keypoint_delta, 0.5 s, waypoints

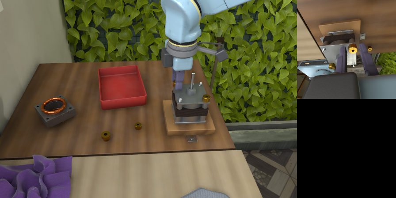R 76 357 498, 0 100 0, -16 0 99, 26. Camera 463, 0 63 77, 100 -1 0

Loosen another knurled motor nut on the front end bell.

R488500504454500519544500480
